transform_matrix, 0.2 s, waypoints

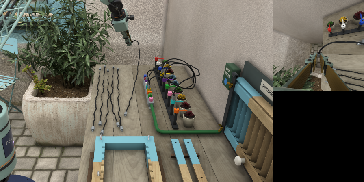R 765 664 201, 31 48 -82, -8 -85 -53, 14. Base. Camera 659 -1165 756, 9 89 -45, 100 -7 5
matrix: 0.946 -0.081 0.312 0.765 -0.231 -0.846 0.480 0.664 0.225 -0.527 -0.820 0.201; gripper: 0.014
base: 0.000 0.000 0.000

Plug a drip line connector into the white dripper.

matrix: 0.892 0.184 0.412 0.795 -0.010 -0.905 0.425 0.644 0.451 -0.383 -0.806 0.231; gripper: 0.000
